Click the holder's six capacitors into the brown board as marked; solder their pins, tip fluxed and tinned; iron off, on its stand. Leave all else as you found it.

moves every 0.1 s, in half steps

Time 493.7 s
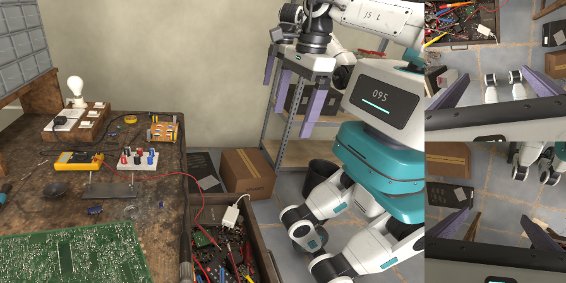C531 R566575478500600500524500403128e610513539 L557567387500600500476500597128e607511332

hold
B500500496
B500500486
B500500473
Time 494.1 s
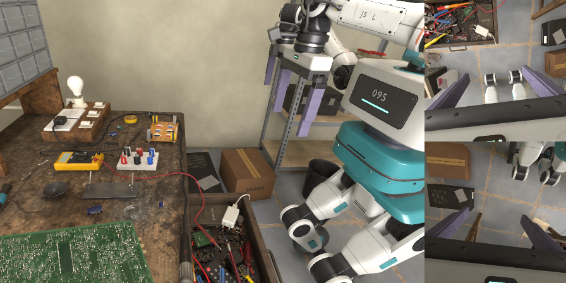C531 R568575481500600500522500402128e612513540 L556567390500600500478500598128e605511333

R500500502 L500500502 B500500461
B500500450
L500500502 B501500440
R502500502 B501500433
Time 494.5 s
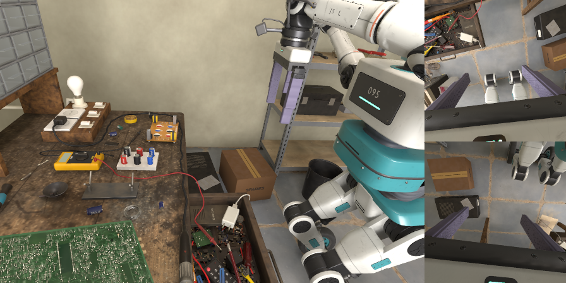C531 R578575496500600500505500400128e630513546 L552567408500600500495500600128e592511342

L498500502 B500500429
B500500427
B501500428
B501500432
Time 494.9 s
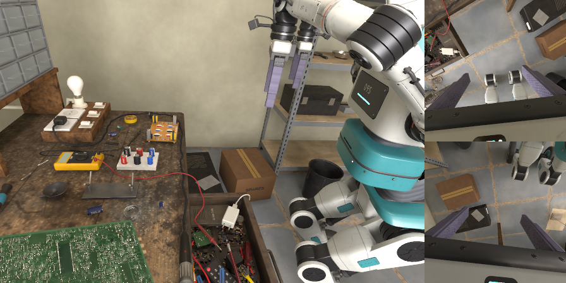C531 R595575511500600500485500401128e659513550 L551567430500600500515500599128e576511360

B500500437
R500500500 B500500445
B500500456
L500500498 B500500468
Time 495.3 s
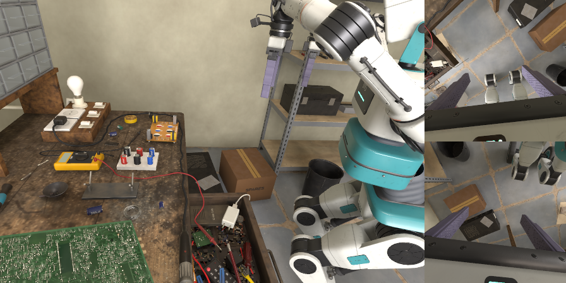C531 R612576521500600500467500405128e680513548 L554567450500600500532500595128e566511376

R498500498 B500500480
B502500491
L498500498 B509500491
R498500500 B521500479
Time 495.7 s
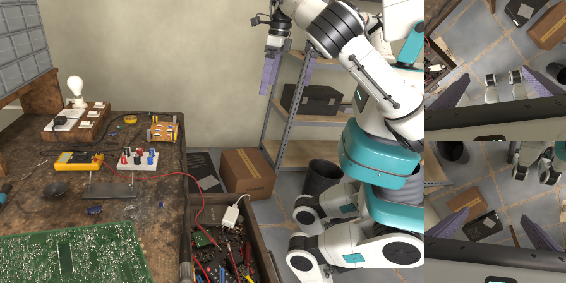C531 R614575523500600500464500407128e684513548 L554567453500600500536500593128e563511380

L498502502 B534499464
R498502502 B546498452
B554497444
R500500502 B558497439
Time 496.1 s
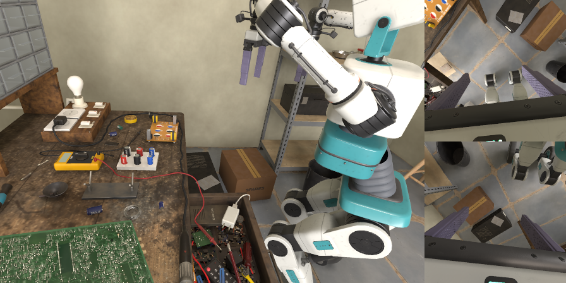C531 R610575537500600500452500412128e684513551 L542567476500600500548500588128e540511402

L500500502 B559496437
B557497440
B550497447
B541498457
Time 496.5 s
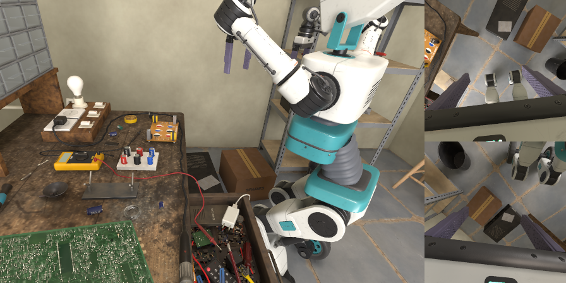C531 R609576557500600500435500424128e685513556 L530567511500600500565500576128e516511435

B529499468
B516500482
R500500498 L499498496 B505500497
B502500510
